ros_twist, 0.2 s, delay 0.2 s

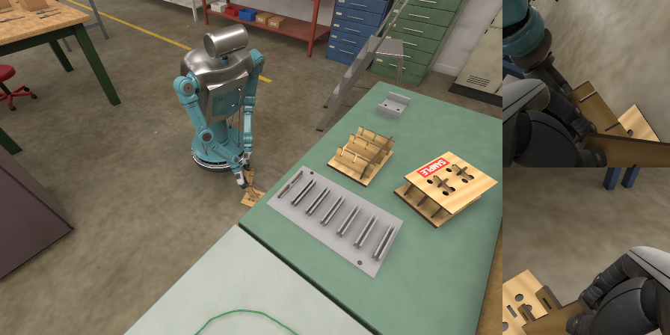R 450 -65 195, 10 43 -90, 74 -63 -22, 0, tips 16 39 125, 20 56 125, 4 53 125. L 353 22 224, 17 12 -98, -59 81 -1, 0, tips 16 -37 124, 22 -53 125, 4 -52 124. Base. Camera 1346 -676 1587, -54 39 -74, 61 79 -2

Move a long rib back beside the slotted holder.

right_twist: {linear: {x: 0.001, y: -0.001, z: 0.010}, angular: {x: -0.01, y: 0.00, z: 0.07}}
right_gripper: {position: 0.000}
right_thumb: {thumb_x: 0.000, thumb_y: 0.000, thumb_z: 0.000}
right_index: {index_x: 0.000, index_y: 0.000, index_z: 0.000}
right_middle: {middle_x: 0.000, middle_y: 0.000, middle_z: 0.000}
left_twist: {linear: {x: 0.000, y: 0.000, z: 0.000}, angular: {x: 0.00, y: 0.00, z: 0.00}}
left_gripper: {position: 0.000}
left_thumb: {thumb_x: 0.000, thumb_y: 0.000, thumb_z: 0.000}
left_index: {index_x: 0.000, index_y: 0.000, index_z: 0.000}
left_middle: {middle_x: 0.000, middle_y: 0.000, middle_z: 0.000}
cmd_vel: {linear: {x: 0.000, y: 0.000}, angular: {z: 0.00}}
